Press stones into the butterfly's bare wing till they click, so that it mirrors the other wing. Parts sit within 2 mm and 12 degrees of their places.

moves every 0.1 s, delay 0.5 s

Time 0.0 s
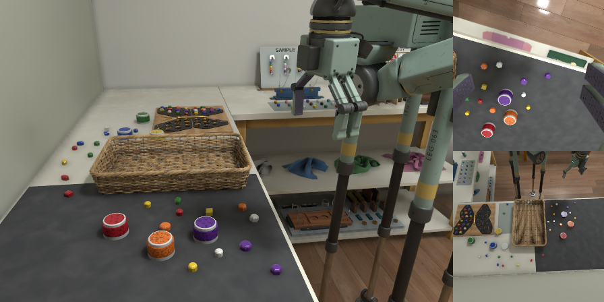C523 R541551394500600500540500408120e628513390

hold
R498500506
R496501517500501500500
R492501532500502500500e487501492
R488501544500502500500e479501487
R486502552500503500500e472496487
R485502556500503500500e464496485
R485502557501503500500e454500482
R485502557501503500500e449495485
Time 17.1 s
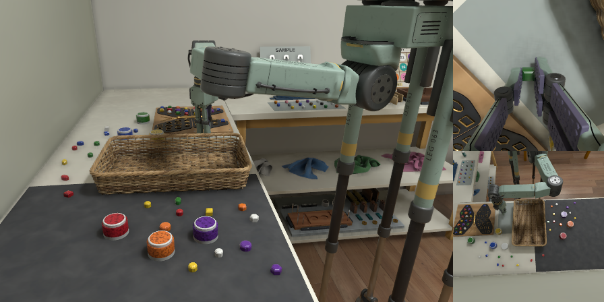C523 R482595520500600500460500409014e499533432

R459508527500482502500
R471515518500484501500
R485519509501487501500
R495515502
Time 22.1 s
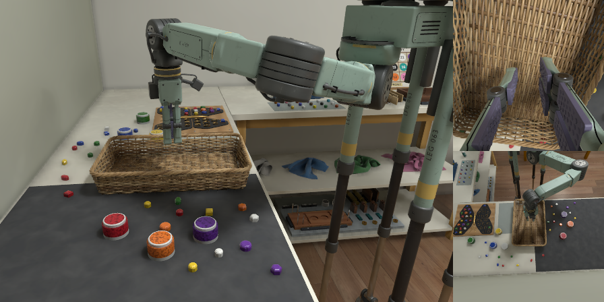C523 R467581455499600500529500404026e532528389

R509522454499497500500
R507534462500497500500
R504535478
R502529491499498499500
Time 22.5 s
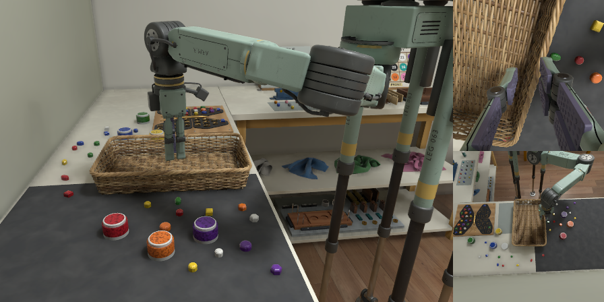C523 R471582432500600501533501406026e547530380

R500516499499499500500
hold
hold
hold
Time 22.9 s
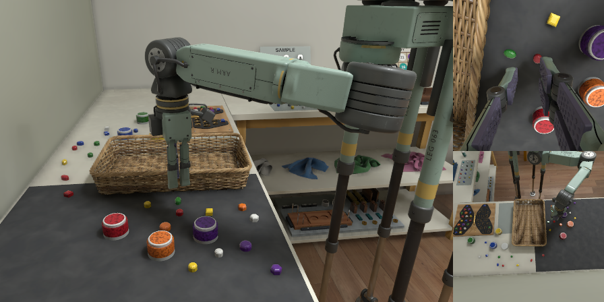C523 R475592414500600501537501407026e557537375

R501507501500508500500
R501515501500515500500
R501517500500512500500
R500513500500505500500
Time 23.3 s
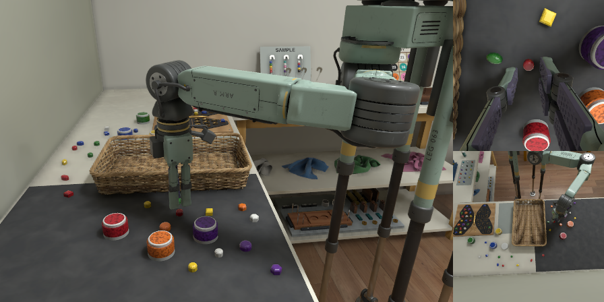C523 R475598413500600500538500408026e557539375

R500508500
R500504500
hold
R500500500
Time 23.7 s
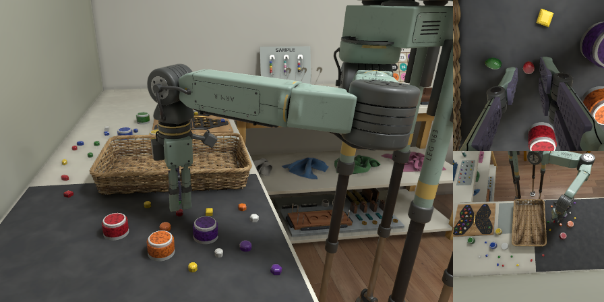C523 R475601413500600500526500403026e557541374

R500500500500500500473
hold
hold
hold
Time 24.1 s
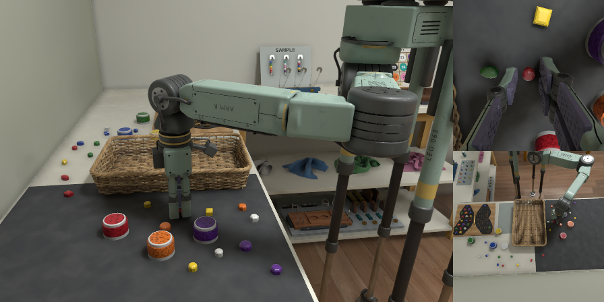C523 R475604413500600500524500403026e557542374

hold
hold
hold
hold
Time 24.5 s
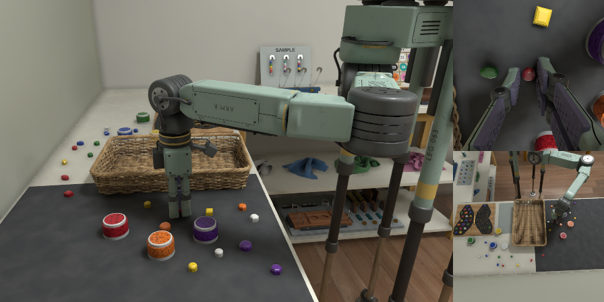C523 R475604413500600500524500403014e557542374

R500489500
R500477502
R501462509500501500500
R502455519
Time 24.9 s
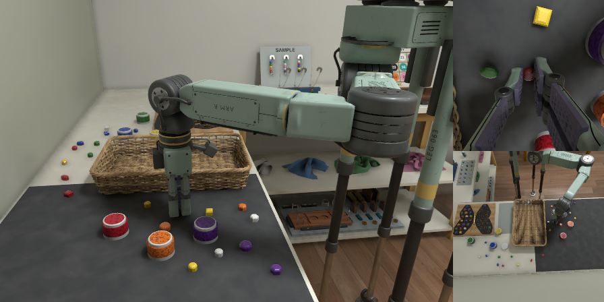C523 R475604413500600500524500403013e557542374

R504459533
R505468545500501499500
R506482553500502499500
R506491555
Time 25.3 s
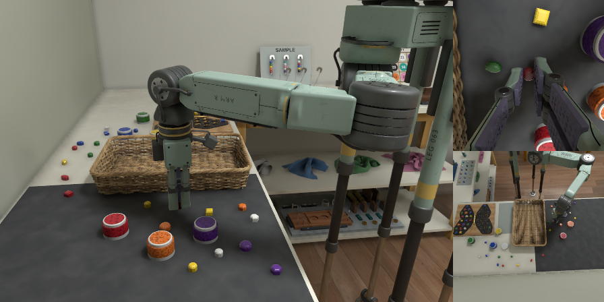C523 R475598414500600500524500403013e557540375

R506497559501501500500
R506499558
R507501559501501500500
R506500557500501500500
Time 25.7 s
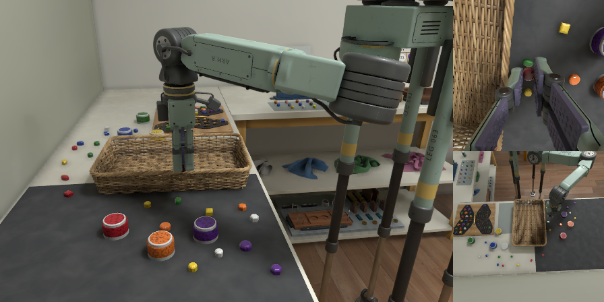C523 R477582431500600499522499402013e550530379

R506500557500502500500
R506500559
R507501559501501500500
R507500558501501500500
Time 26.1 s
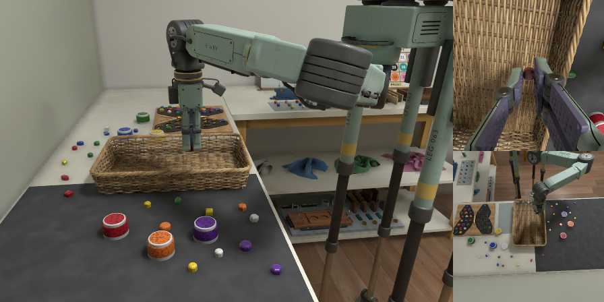C523 R480581455500600500521500402013e537526386

R506500558
R506500558501501500500
R506500557
R506499557501502501500
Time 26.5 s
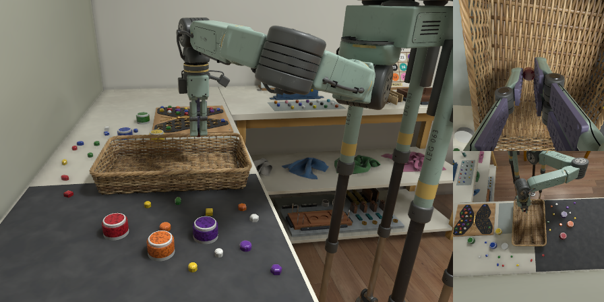C523 R483581479500600499519499402013e522523399

R506500557
R506500558500501500500
R506500558500501500500
R507500559
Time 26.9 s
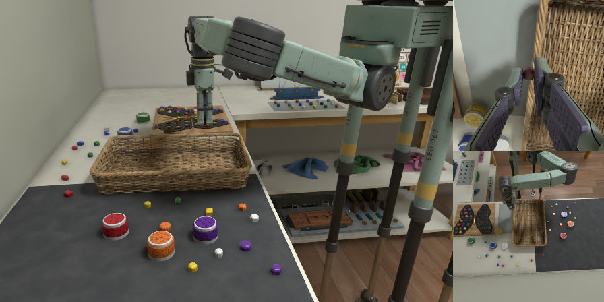C523 R485581503501600500518500402013e509521417

R507503556501501501500
R506508556501501500500
R505521549501502500500
R504532540
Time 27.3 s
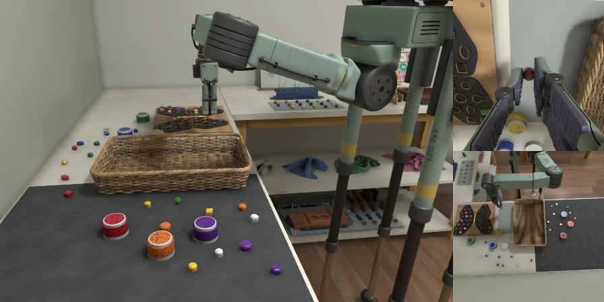C523 R488581527501600499516499401013e501520439

R502534523501501501500
R501529509
R500517501
R500506499
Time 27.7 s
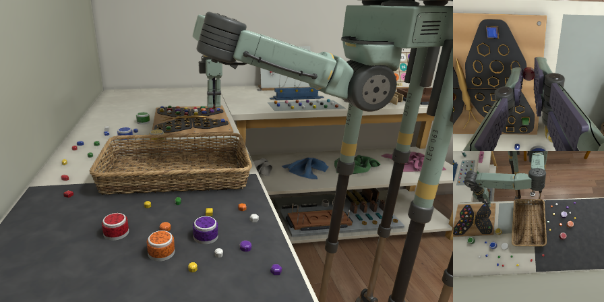C523 R491585550501600499514499401013e497523460

hold
hold
R499506499
R499511499
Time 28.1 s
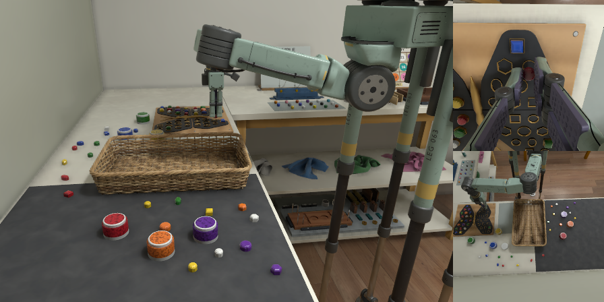C523 R491596556500600500513500401013e496528466

R499512499
R500509499
R500510500
R500513499
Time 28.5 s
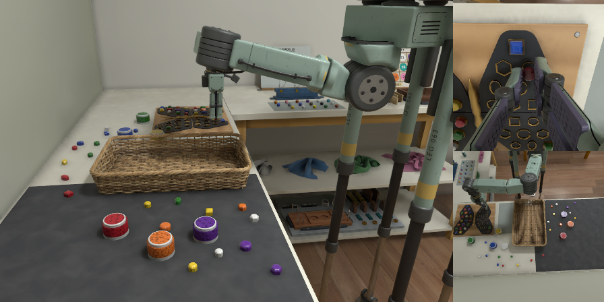C523 R491597556500600500513500401013e496529466

R500513499
R500512499
R500508499
R500503499
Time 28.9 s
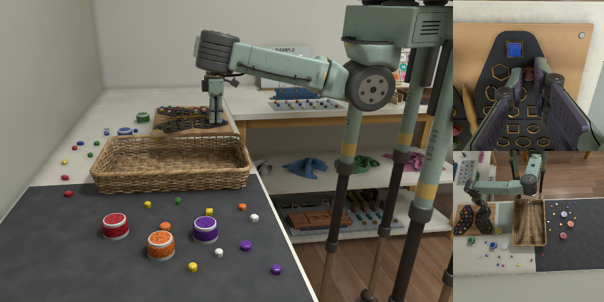C523 R491601556500600500513500401013e495531466

R500502499
hold
hold
R500502499500500500510
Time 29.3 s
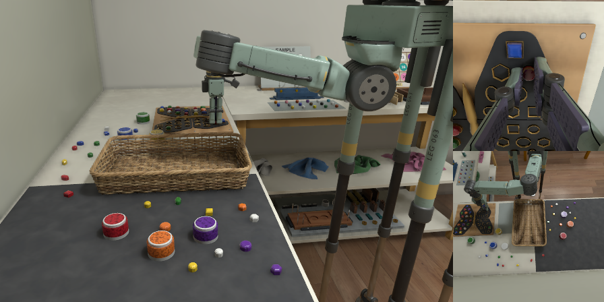C523 R491601556500600500513500401013e495531466

R500502499500500500506
hold
hold
hold
hold
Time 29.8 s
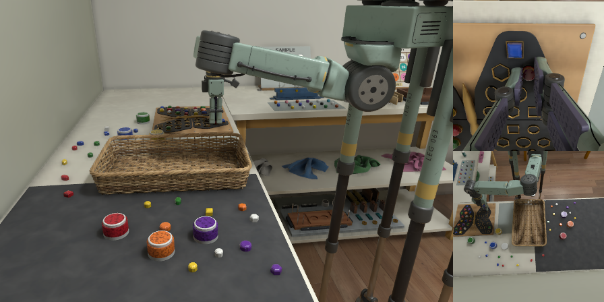C523 R491601556500600500513500401013e495531466

R500488500
R500475498500500500509
R501462489
R504457477
R506463462
